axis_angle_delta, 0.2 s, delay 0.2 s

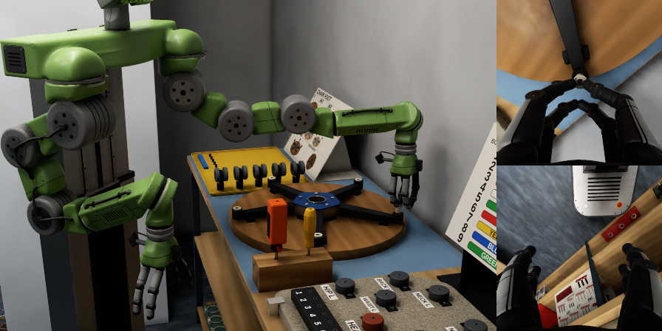R 267 -180 52, 0 0 -100, 0 100 0, 126, tips 18 -74 147, 18 74 147, -18 74 147, -18 -74 147. L 625 509 104, 5 -2 -100, 15 99 -1, 8, tips 18 12 146, 18 -12 146, -18 -6 146, -18 4 146. Base. Camera 1048 -1172 782, -46 83 -32, 87 49 -1

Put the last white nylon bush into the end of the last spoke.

right position: 0.0 0.0 0.0
left position: 0.0 0.0 -0.4; gripper: 0.0; thumb: 0.0 -1.1 -0.5; index: 0.0 1.8 -0.8; middle: 0.0 1.8 -0.9; ring: 0.0 -1.8 -0.9
base: 0.0 0.0 0.0
